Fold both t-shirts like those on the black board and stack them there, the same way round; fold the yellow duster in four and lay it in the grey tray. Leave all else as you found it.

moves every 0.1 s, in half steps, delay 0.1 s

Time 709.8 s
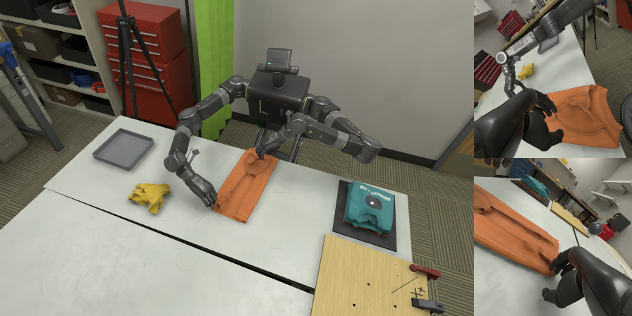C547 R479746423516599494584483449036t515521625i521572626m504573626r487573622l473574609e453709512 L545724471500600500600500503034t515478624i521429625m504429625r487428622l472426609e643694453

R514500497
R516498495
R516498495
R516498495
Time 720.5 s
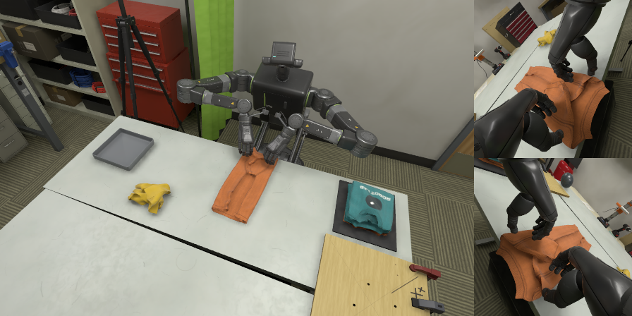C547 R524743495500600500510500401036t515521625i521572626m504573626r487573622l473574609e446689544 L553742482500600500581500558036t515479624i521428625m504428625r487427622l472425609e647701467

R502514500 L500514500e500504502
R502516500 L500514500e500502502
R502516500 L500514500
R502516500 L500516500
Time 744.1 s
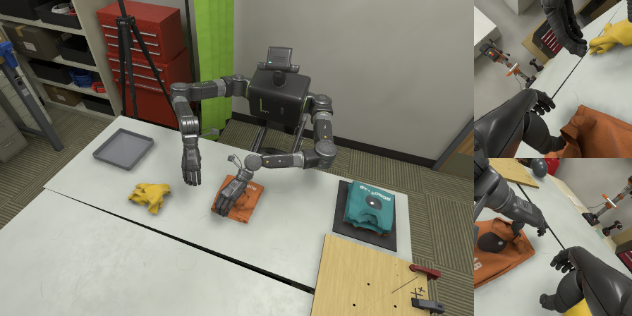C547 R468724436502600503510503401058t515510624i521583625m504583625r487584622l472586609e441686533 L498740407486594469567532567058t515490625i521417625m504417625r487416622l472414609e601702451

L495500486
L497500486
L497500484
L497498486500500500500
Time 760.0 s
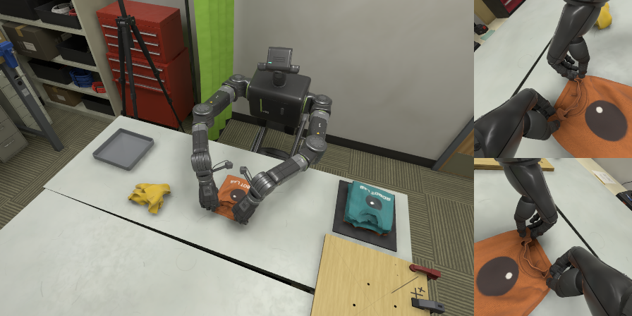C547 R489744416513595529512527405005t515539624i521558626m504560625r487559622l471562610e471695503 L516744404513595529579473554005t515462624i520442626m503442626r487442622l471439611e589697453

R500496500488500505500t500487500i500511499m500508500r500509499l501508499 L500498502488500505500t500512500i501490499m501490499r500492499l501494499e522498493
R502496498488500505500t500496500i500504500r500506500l501505500 L498500502488500505500i500497500m500496499r500494499l501496499
R500498500488500505500 L498498500488500505500t500499500m500498500
R500498498486500505500t500501500i500499500 L498498498486500507500t500499500i500501500
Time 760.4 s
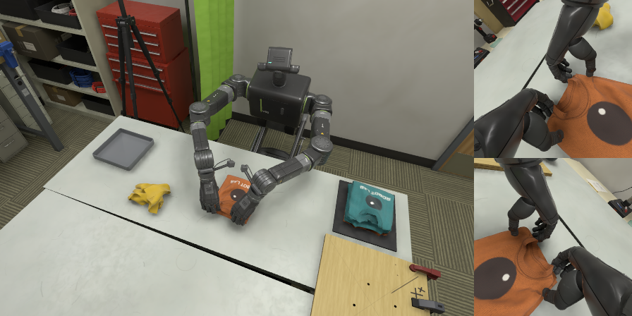C547 R489744415509597521511520403036t515521624i521572625m504572626r487571622l472573609e466695506 L516744404510597521580480556035t515479624i521428625m504429625r487430621l472428609e594697452

R498498496484500507500e483496511 L498498498484500507500i500501500
R498500496482500507500 L498498496482500507500
R496498496480500507500 L498498496482500509500
R496498496480500507500 L498498494482500509500
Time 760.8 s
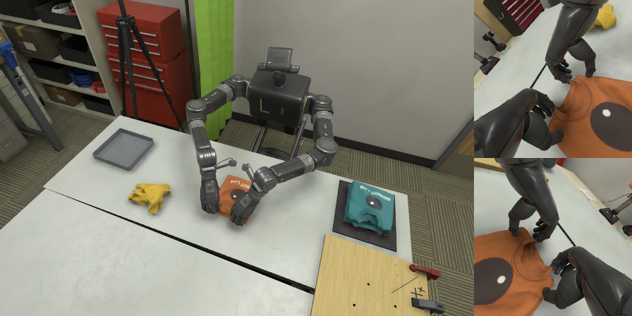C547 R488744414505599510510510401035t515522624i521571625m504572626r487572622l472574610e462694508 L515744402505599510581490558034t515478624i521429625m504428625r487428621l473426609e600697451

R498498496482500509500 L498500496482500509500
R498498494482500509500 L498500494482500507500
R498498494482500507500 L498498496482500507500
R496498494488500505500 L496498494486500505500
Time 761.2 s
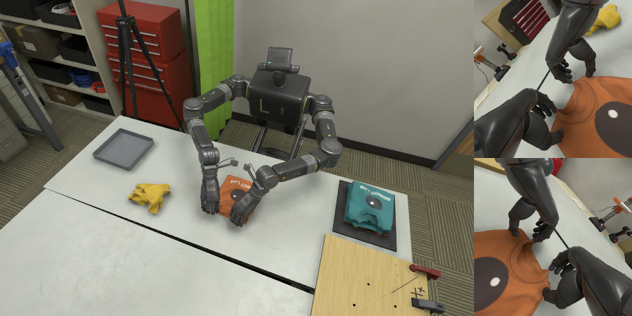C547 R487744412499600497510497401035t515522624i521571625m504572626r487572622l472574610e458695511 L514744400499600497581502558034t515478624i521429625m504428625r487428621l473426609e605698450

R496500494494500504500 L496498494492500504500
R496500492496500502500 L496500492496500504500
R496500492496500502500 L496500492
R496500492496500502500 L496500492496500502500
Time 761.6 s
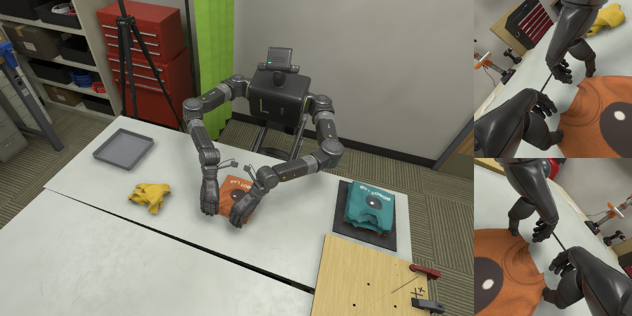C547 R486744410496600492510492401035t515522624i521571625m504572626r487572622l472574610e458695512 L513744398496600492581508558034t515478624i521429625m504428625r487428621l473426609e606699450

R496498492496500502500 L494498492496500502500
R496500492496500502500 L496498492496500502500
R496498492496500502500 L496498492496500502500
R496500492496500502500 L496500492496500502500e490498502
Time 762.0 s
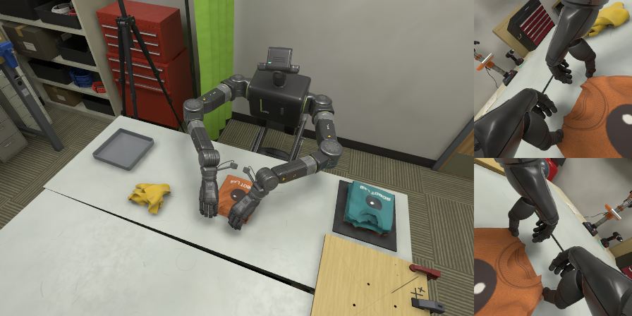C547 R485745408495599489510490401035t515522624i521571625m504572626r487572622l472574610e458696511 L512745396495599490581510558034t515478624i521429625m504428625r487428621l473426609e605700450

R496498492496500502500 L496498492496500502500
R498488496498500500500 L498486496498500500500
R500474500502500498500 L500474500502500498500
R500466500504500498500 L500466502504500498500
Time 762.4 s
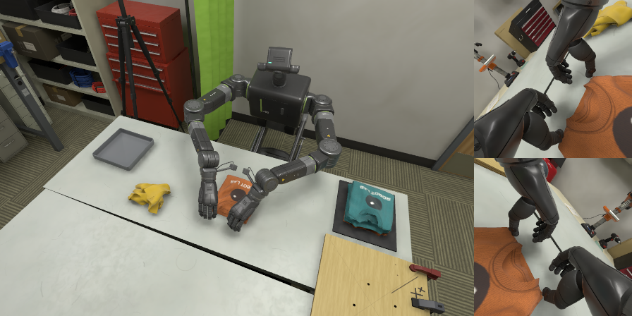C547 R485744406495599488511489401035t515522624i521571625m504572626r487572622l472574610e459696511 L511744394495599488581511558034t515478624i521429625m504428625r487428621l473426609e604699450

R500466502504500498500e512482491 L500466502504500498500
R500466500504500498500 L500466500504500498500
R500466504504500498500 L502468502506500498500
R505472514506500496500 L507472512506500498500
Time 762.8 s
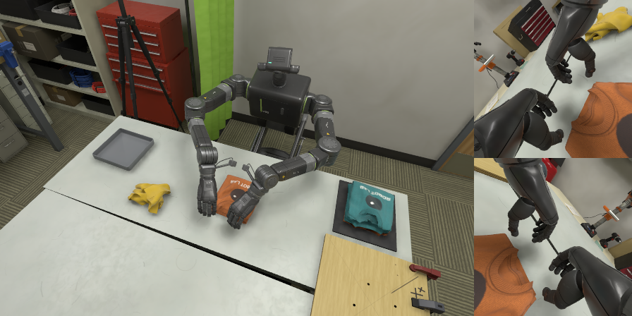C547 R484738406496600491510491401035t515522624i521571625m504572626r487572622l472574610e460693510 L511738394496600491581508558034t515478624i521429625m504428625r487428621l473426609e602696450

R509478528508500496500 L515480525508500496500
R510482535510500496500 L518482533508500496500
R510486537510500496500 L518484533510500494500
R510486537510500496500 L518486533510500494500
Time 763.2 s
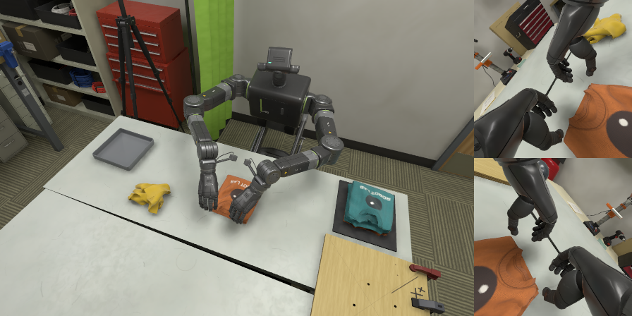C547 R486734411498600497510497401035t515522624i521571625m504572626r487572622l472574610e459690511 L514734399498600496581504558034t515478624i521429625m504428625r487428621l473426609e604694450

R510486537508500496500 L519486531510500496500
R510484537508500496500 L518484533510500496500
R510486535508500494500 L519484531508500496500e512486501
R507488524506500496500 L513490521506500496500
